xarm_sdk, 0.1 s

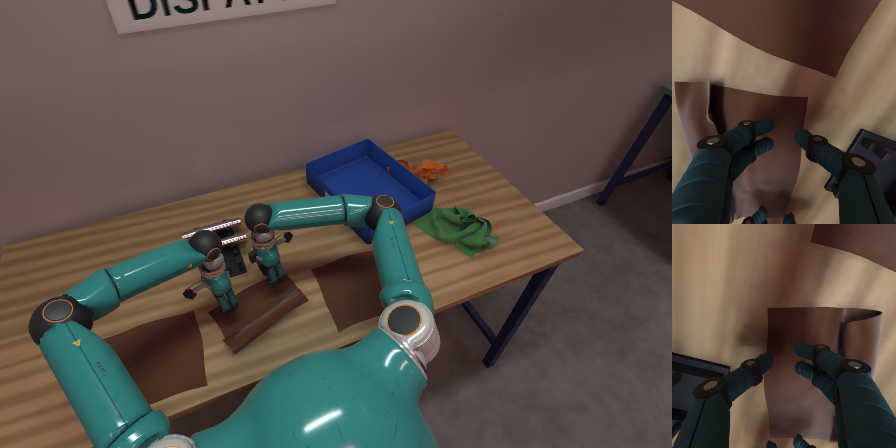R 498 -114 42, 2 0 -100, -99 -16 -2, 23, tips 0 -21 145, 12 19 147, -12 20 147. L 480 28 45, 2 1 -100, 99 16 2, 23, tips 0 21 145, 12 -19 146, -12 -19 146. Base. Camera -181 104 977, 58 -37 -72, -53 -85 1
right.set_servo_cartesian([498.0, -113.9, 42.3, -178.6, -0.3, -80.7])
right.set_gripper_position(154)
right.move_thumb(0.0, -20.5, 145.3)
right.move_index(11.5, 19.3, 146.7)
right.move_middle(-11.5, 19.5, 146.8)
left.set_servo_cartesian([480.0, 27.9, 44.8, 178.7, -0.3, 99.4])
left.set_gripper_position(153)
left.move_thumb(0.0, 20.8, 144.9)
left.move_index(11.5, -18.9, 146.5)
left.move_middle(-11.5, -19.2, 146.4)
base.move(0.0, 0.0, 0.0)

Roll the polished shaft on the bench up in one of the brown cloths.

right.set_servo_cartesian([499.9, -113.6, 35.3, -179.1, -0.3, -80.7])
right.set_gripper_position(157)
right.move_thumb(0.0, -20.9, 145.4)
right.move_index(11.5, 19.4, 146.0)
right.move_middle(-11.5, 19.8, 146.1)
left.set_servo_cartesian([481.9, 28.2, 38.8, 179.3, -0.2, 99.4])
left.set_gripper_position(158)
left.move_thumb(0.0, 21.4, 145.0)
left.move_index(11.5, -19.1, 146.3)
left.move_middle(-11.5, -19.8, 146.4)
